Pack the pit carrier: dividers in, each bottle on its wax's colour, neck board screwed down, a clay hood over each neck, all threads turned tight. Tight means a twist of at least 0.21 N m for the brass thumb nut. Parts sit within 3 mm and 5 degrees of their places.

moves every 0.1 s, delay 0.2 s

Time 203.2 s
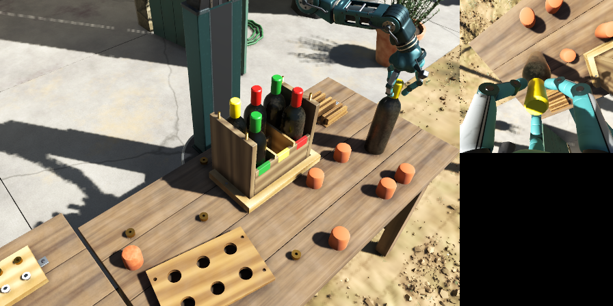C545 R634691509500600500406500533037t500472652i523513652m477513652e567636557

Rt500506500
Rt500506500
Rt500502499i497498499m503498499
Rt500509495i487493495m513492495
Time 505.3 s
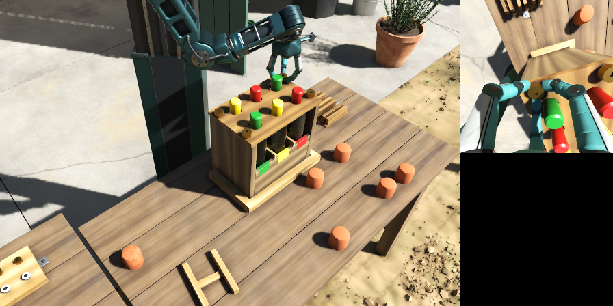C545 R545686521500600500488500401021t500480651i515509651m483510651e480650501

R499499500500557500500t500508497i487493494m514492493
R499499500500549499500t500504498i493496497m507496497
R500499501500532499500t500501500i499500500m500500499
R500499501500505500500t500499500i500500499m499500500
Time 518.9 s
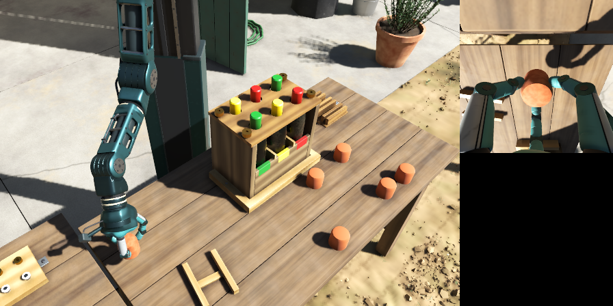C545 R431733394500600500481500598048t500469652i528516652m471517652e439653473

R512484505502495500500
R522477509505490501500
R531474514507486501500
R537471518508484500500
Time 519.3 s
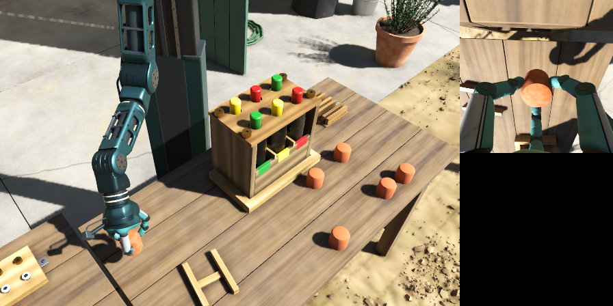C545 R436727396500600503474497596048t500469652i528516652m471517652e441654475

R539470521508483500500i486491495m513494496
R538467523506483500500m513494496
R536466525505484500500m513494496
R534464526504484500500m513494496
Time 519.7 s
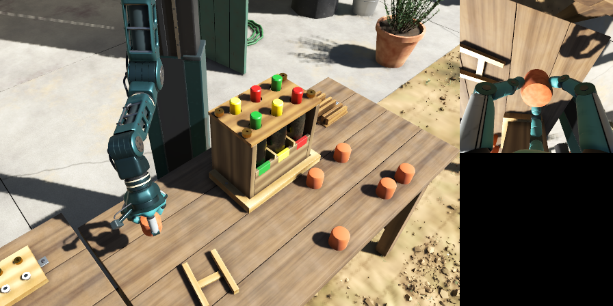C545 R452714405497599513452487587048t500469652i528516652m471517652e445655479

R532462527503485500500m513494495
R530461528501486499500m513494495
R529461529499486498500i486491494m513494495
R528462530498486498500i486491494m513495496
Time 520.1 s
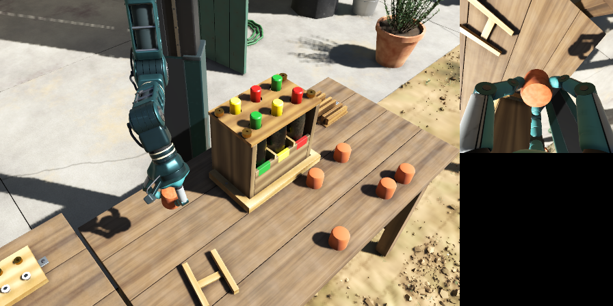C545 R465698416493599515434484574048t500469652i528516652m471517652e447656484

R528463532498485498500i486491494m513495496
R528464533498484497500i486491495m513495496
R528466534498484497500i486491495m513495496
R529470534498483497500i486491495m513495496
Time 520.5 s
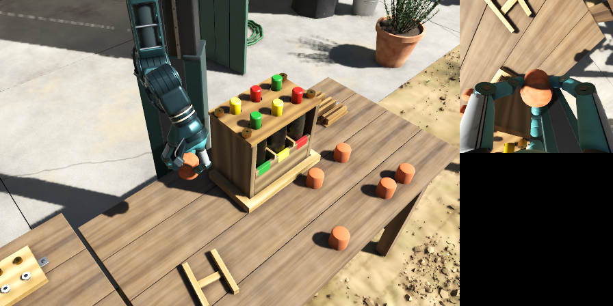C545 R477683429493599509419489558048t500469652i528516652m471517652e448656488

R530473533497482497500i486491494m513495496
R530477532497481497500i486491494m513495496
R531481532498481497500i486491494m513495496
R533484531499481498500i486491495m513495496
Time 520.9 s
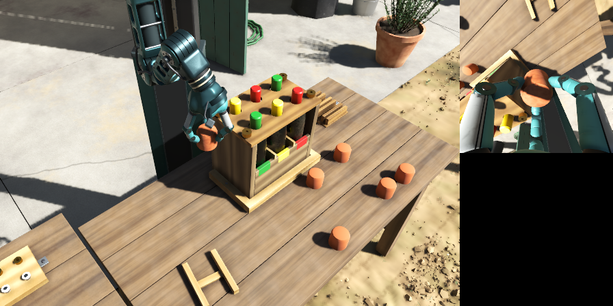C545 R489671443495600502407495536048t500469652i528516652m471517652e450657490

R533487530499481498500i486491495m513495496
R534489530500481498500i486491495m513495496
R535491531500481498500i486490494m513495496
R534493533500481499500i486490494m513495496
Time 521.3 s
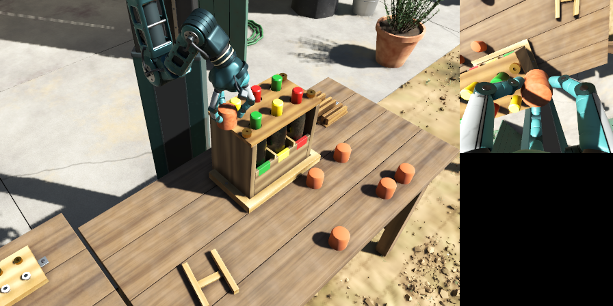C545 R503665456497600499400497509048t500469652i528516652m471517652e455656489

R534494535501481499500i486490494m513495496
R534495538501481499500i486490494m513495496
R533496540501481499500i486490494m513495496
R531496543501481499500i486490494m513495496
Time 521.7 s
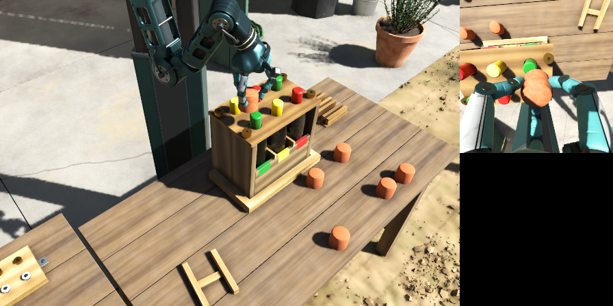C545 R517663471498600499402498481048t500469652i528516652m471517652e463655489

R529497546501481499500i486490494m513495496
R527498548501481499500i486490494m513496496
R524499549501482499500i486490494m513496496
R520501548501483500500i486490494m513496496
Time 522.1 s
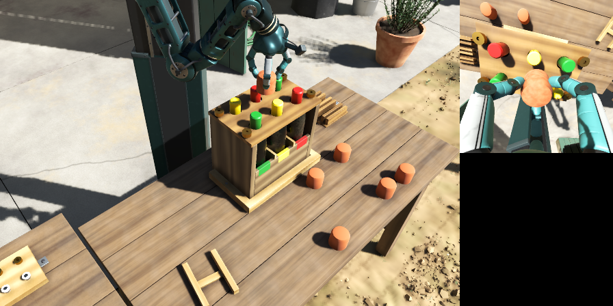C545 R530662490499600499411499454048t500469652i528516652m471517652e471653493

R517503544501485500500i486490494m513496496
R511506533501489500500i486490494m513496496
R506507521501494500500i486490494m513496496
R502505509501497500500i486490494m513496496
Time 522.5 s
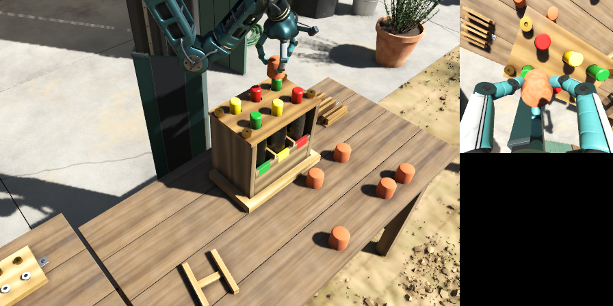C545 R537663508499600499423498436048t500469652i528516652m471517652e477651498

Ri486490494m513496496
Ri486490494m513496496
Ri486490494m513496496
R500501500i486490494m513496496
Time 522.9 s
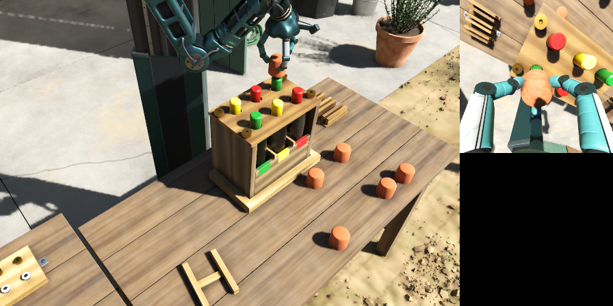C545 R538665510499600499425499434048t500469652i528516652m471517652e476651499

R500507500501500499500i486490494m513496496
R500514500i486490494m513496496
R500521499i486490494m513496496
R500524499i486490494m513496496
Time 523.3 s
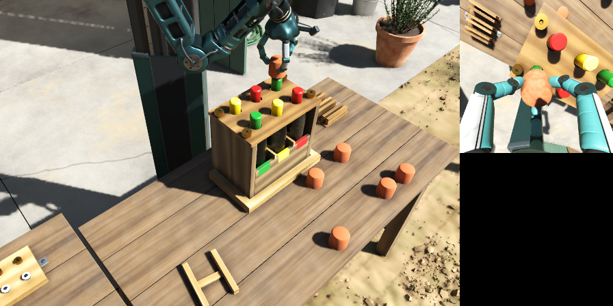C545 R538668510500600500425500434048t500469652i528516652m471517652e474652499

R500522499i486490494m513496496
R500518500i486490494m513496496
R500513500i486490494m512496496
R499509501i486490494m512497496
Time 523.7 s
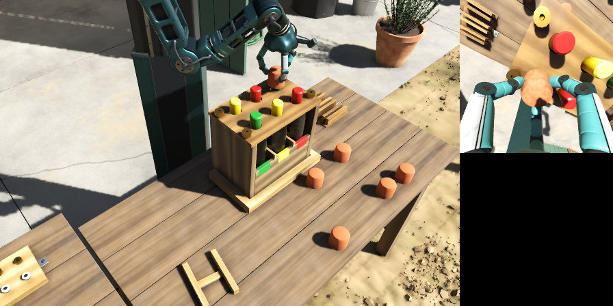C545 R538677510499600500425500434048t500469652i528516652m471517652e469654499

Ri486490494m512497496
R500501500i486490494m513497496
Ri486490494m513497496
Rt501509497i486490494m513497496
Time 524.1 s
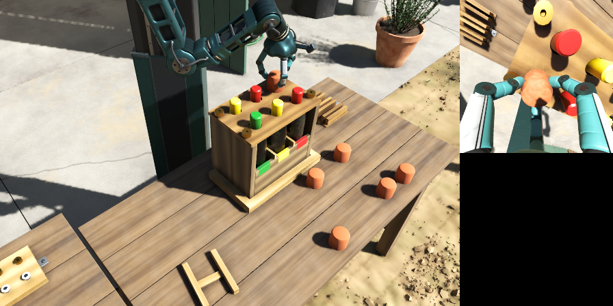C545 R538680510500600500425500434048t500469652i528516652m471517652e467654499

Rt500507498i490492496m509497498
Rt500502499i496497499m503499499
Rt500499500i501500500m499500500
Rt500499500m499501500
Rt500498500i501501500m499501500
Rt500498500i502501500m498501500
Rt500497500i503501500m498501500
hold
Rt500498500i502501500
Rt500498500
hold
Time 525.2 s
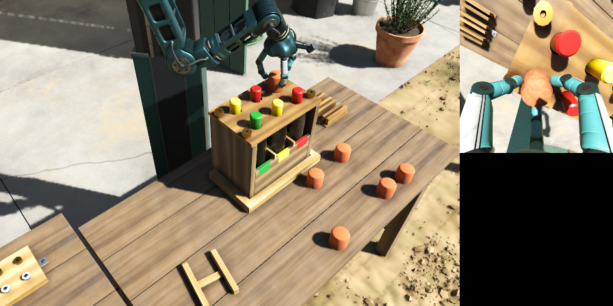C545 R538679510500600500425500434058t500463652i532519652m468519652e467654499

hold
R500498500
R500490500
R500481500t500497500i503502500m497502500
R500474500t500496500i504502500m496502500
R499473498501501500500
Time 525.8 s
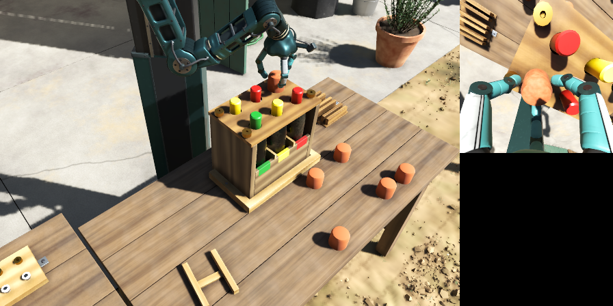C545 R538677510500600500425500434059t500462652i533519652m467519652e469653499

R497479492502502499500
R495489483502502498500
R492497469502504497500
R490501457501506496500
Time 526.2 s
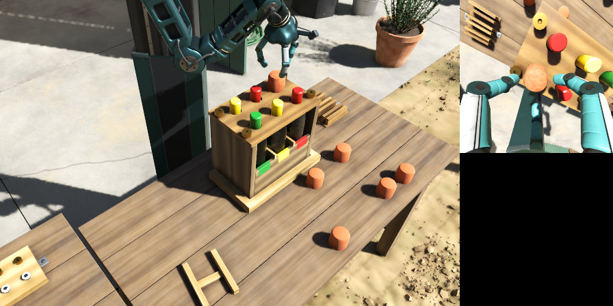C545 R537667508501600502424502435066t500458652i536521652m464521652e472652497

R489501450499507496500
R489499449497508497500
R488497449495508498500
R486494450494508499500
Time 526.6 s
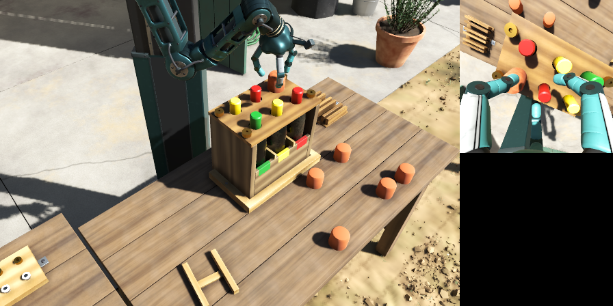C545 R533667490507600502419507442067t500458652i536521652m464521652e467654492

R485492453494507500500
R485492457494506501500
R487494468495505501500
R491496479496504501500
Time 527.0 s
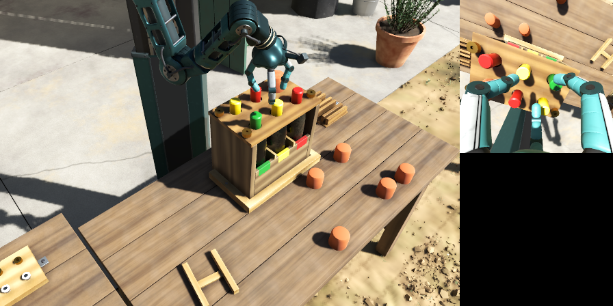C545 R527664469508599494413505451067t500458652i536521652m464521652e466653486

R496497490
hold
hold
hold
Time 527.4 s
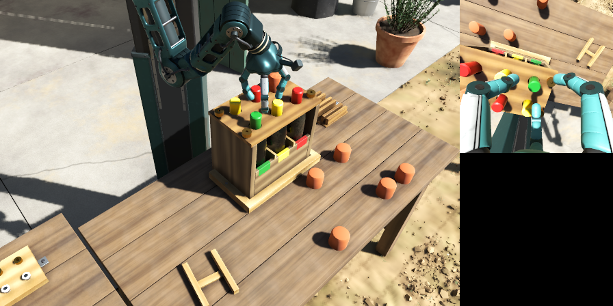C545 R524663461507599490411502455067t500458652i536521652m464521652e466653485

B499500501
B494500509
B485500524
B475499538
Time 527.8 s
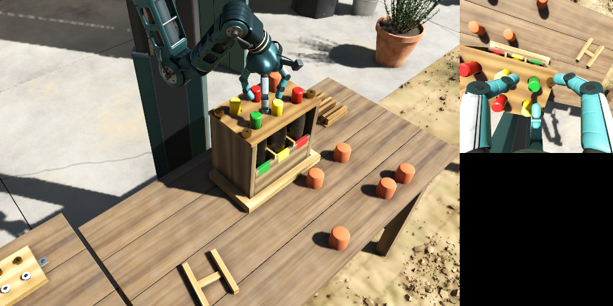C545 R524663462507599490411501455067t500458652i536521652m464521652e467653486

B467499547
B461499553
B459499558
B460499559
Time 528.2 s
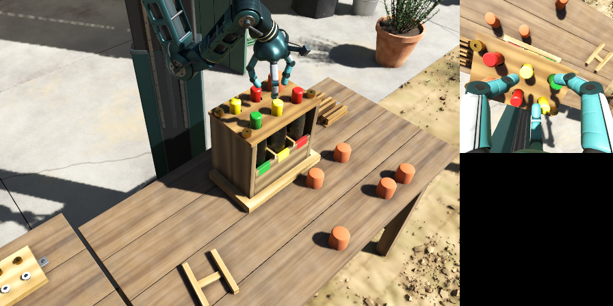C545 R532663485508599491418502442067t500458652i536521652m464521652e472653502

B465499554
R499500498 B472500543
B481501528
B491501513
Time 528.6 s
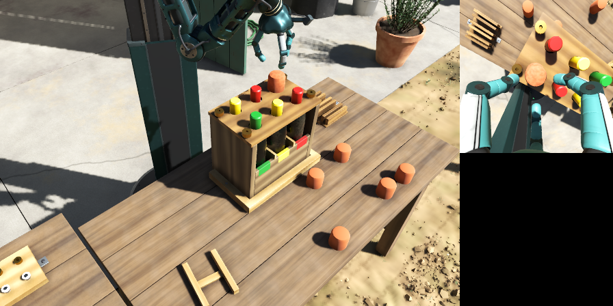C545 R537663518510599492430501428067t500458652i536521652m464521652e474653522

R500501496 B503501510
B514501519
B525502536
R502500497 B534503552
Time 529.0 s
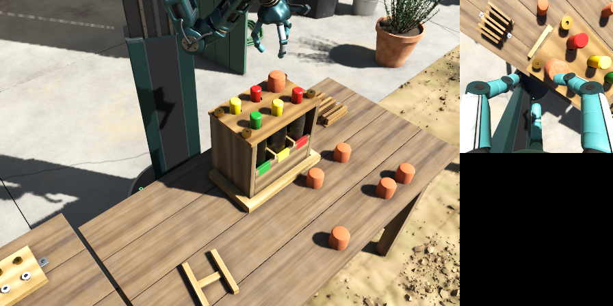C545 R537663524510599492433501426067t500458652i536521652m464521652e475653523

B543504563
B549504569
R501501500 B554505573
R501501499500499500500 B556505575
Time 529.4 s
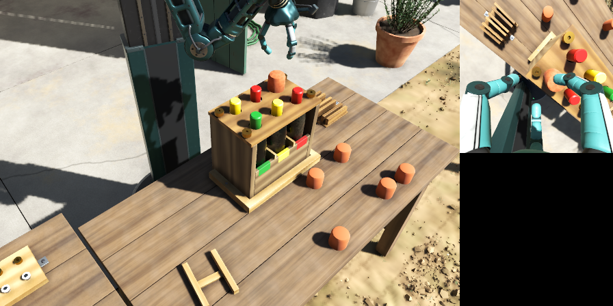C545 R545663523511599494445501417067t500458652i536521652m464521652e485653513

B556505574
R501500500 B553505570
B548504563
B541504552
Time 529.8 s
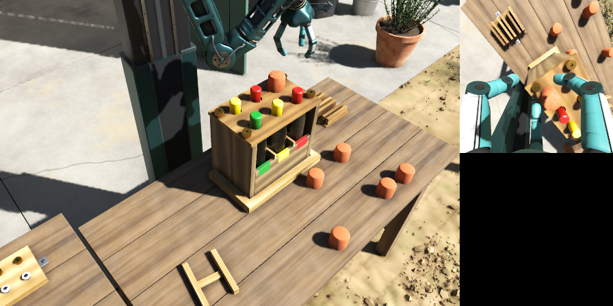C545 R557663524512599497466502406067t500458652i536521652m464521652e500653501

B532503541
B522502528
B511502512
R497499500500501500500
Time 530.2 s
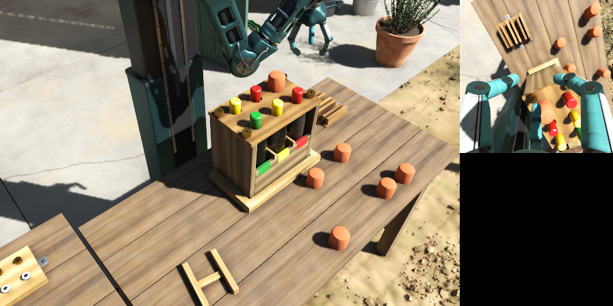C545 R565663527512599499481501402067t500458652i536521652m464521652e511653496

hold
hold
hold
hold
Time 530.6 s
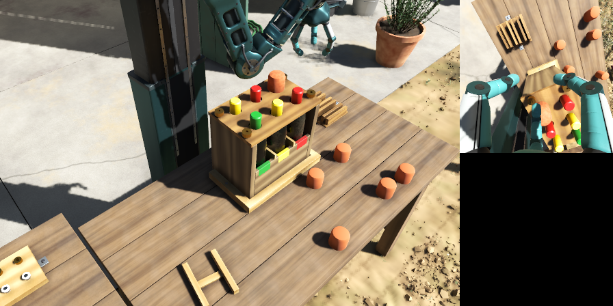C545 R566663526512599499480501402067t500458652i536521652m464521652e512653495

hold
hold
hold
R500500499 B500500500
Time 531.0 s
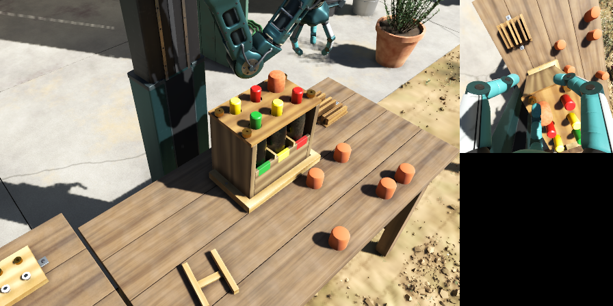C545 R566663526512599499481501402067t500458652i536521652m464521652e512653495

R505503492
R511507482499501501500
R517512470498501502500
R521517460498501502500
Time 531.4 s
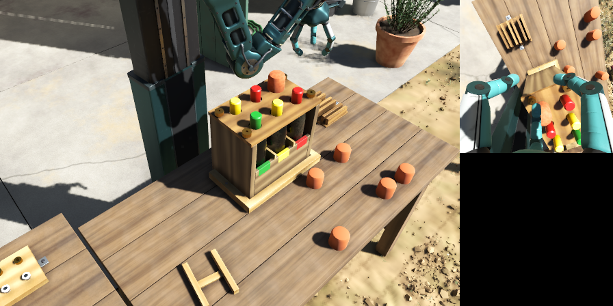C545 R567664524512599499481501402067t500458652i536521652m464521652e512653494

R521520455499501502500
R519523453500502502500
R516525453501502503500
R514528455502501503500
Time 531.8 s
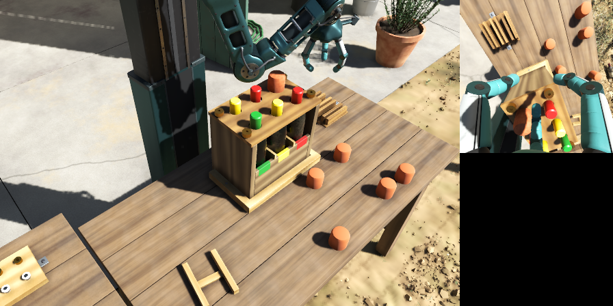C545 R575671507509600497479499402067t500458652i536521652m464521652e514653488

R510532459502501503500
R507536464502501503500
R503541471501501504500
R499545476501502504500
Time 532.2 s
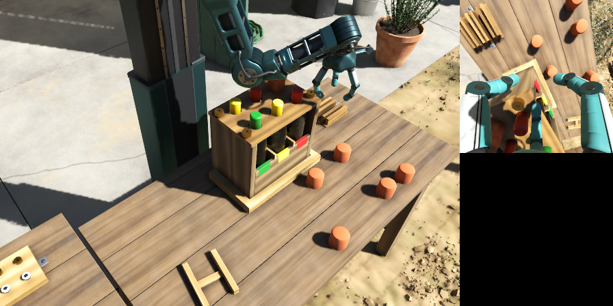C545 R580684489504600500477501403067t500458652i536521652m464521652e514653482

R494548478500503503500
R490549478499503501500
R487549477499504500500
R486548477499504499500
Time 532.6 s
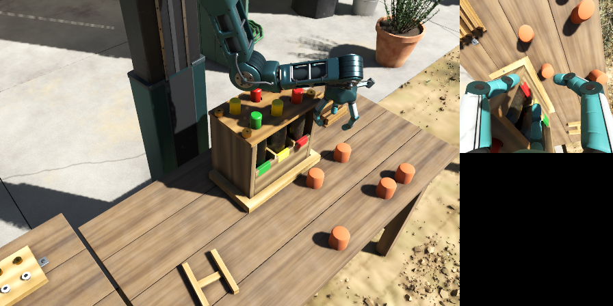C545 R579703479498600502474501403067t500458652i536521652m464521652e512653479

R487548480499504499500
R490545485498503499500
R495535491499502499500
R498524496499501499500
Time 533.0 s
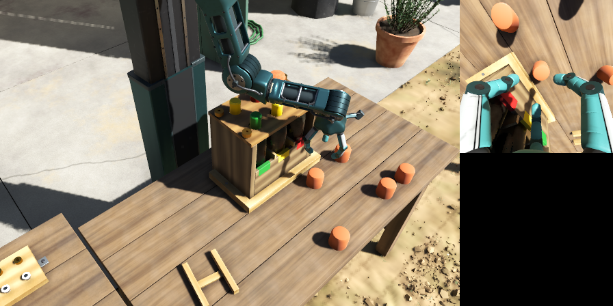C545 R573724470499600501469501405067t500458652i536521652m464521652e509654478

R500512499
hold
hold
hold
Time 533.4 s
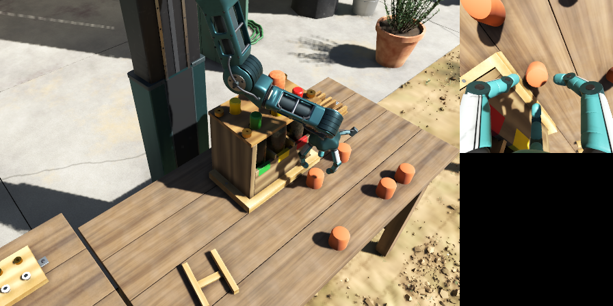C545 R573733468500600500467500405067t500458652i536521652m464521652e510653477

hold
R500510500
R500520500
R501526500
R501526499t500502500i498499500m502499500
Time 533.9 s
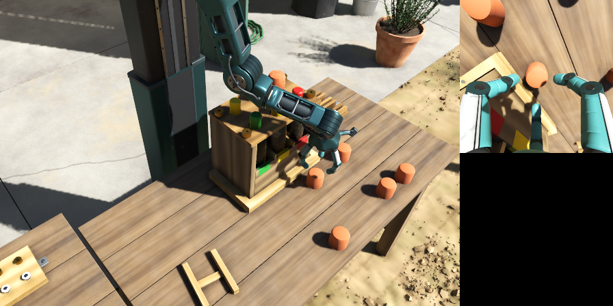C545 R572736468500600500467500405067t500458652i536521652m464521652e512653476

R500524499
R500519500t500505499i493496498m507496499
R500511500t500500501i499500500m500500501
Rt500504499i495497499m505497499
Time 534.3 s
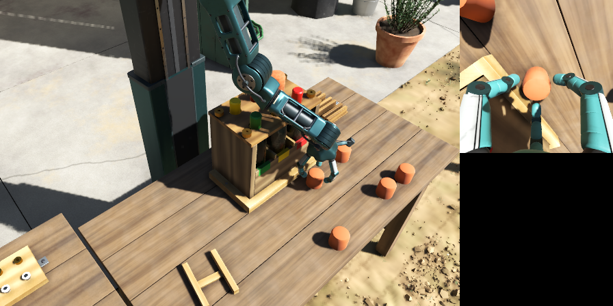C545 R573746468500600500467500405064t500460652i535520652m465520652e518650473

Rt500500501i501501501m499501501
Rt500502500i499499501m502499500
Rt500504501i497498501m503498501
hold
Rt500505500i496497500m504498500
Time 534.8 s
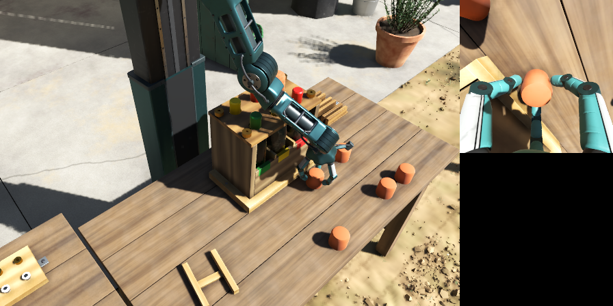C545 R573748468500600500467500405057t500463652i532518652m468518652e519650473

Rt500506500i499500500m500500499
Rt500504498i494497498m506497498
Rt500508497i489494496m511493496
Rt500511496i484491494m516491495
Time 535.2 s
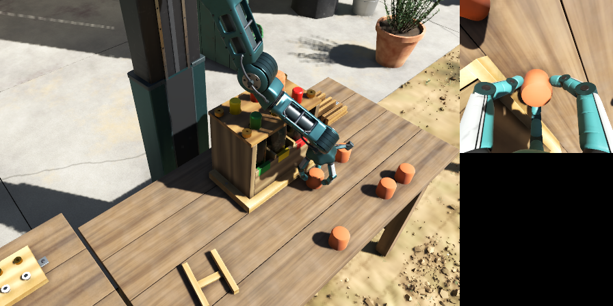C545 R573748468500600500467500405052t500467653i530517653m469518653e519650473

R500498500
R500491500
R500483500
R500474500
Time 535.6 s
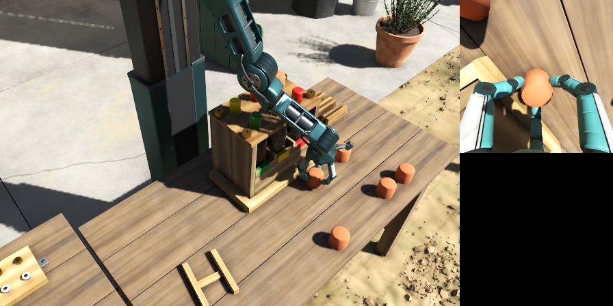C545 R573747468500600500467500405049t500468652i529517652m471517652e518650473

R499469500
R499473500
R500481500
R501490500
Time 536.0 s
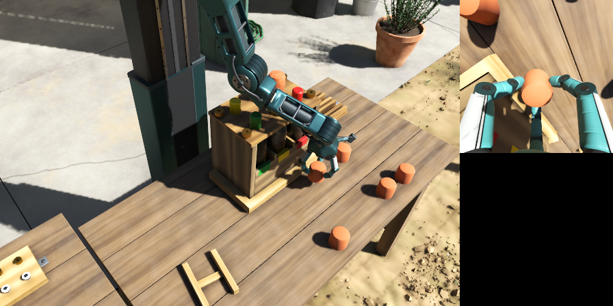C545 R572736468500600500467500405049t500468652i529517652m471517652e511653476

hold
hold
hold
hold
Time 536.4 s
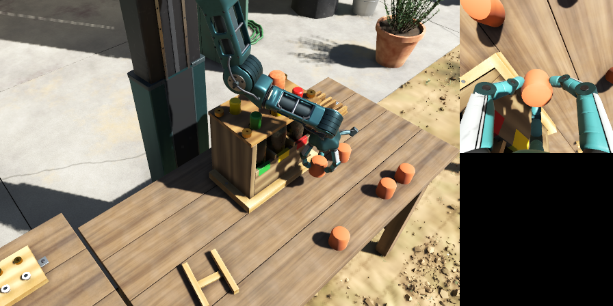C545 R573733468500600500467500405049t500468652i529517652m471517652e510653477

R500490499
R502480498
R506471494499501500500
R511466489498502500500
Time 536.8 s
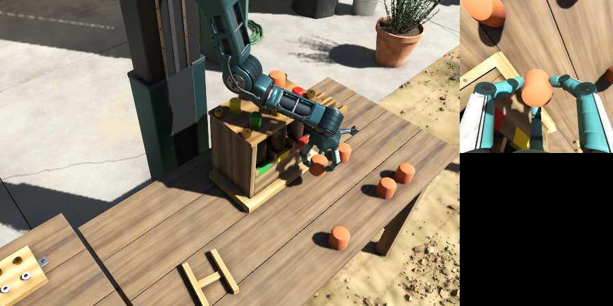C545 R573729467500600500467500405049t500468652i529517652m471517652e509654477

R518463482497503500500
R523463477496504500500i485492495m515493495
R527463474496505499500i485492495m515493495
R528465473497506499500i485492495m515493495
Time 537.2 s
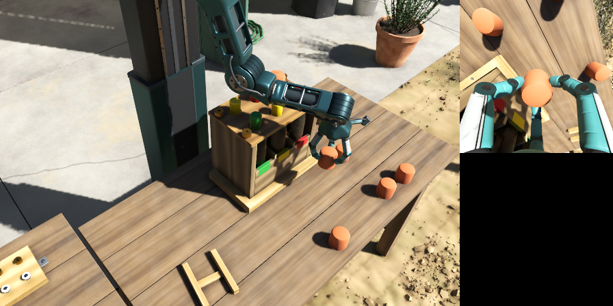C545 R580714461500600496463496407049t500468652i529517652m471517652e513652475

R528465472497506500500i485493495m515493495
R528465472498506500500i485493495m515493495
R527464472499507499500i485493495m515493495
R525463472499508499500i485493495m515493495
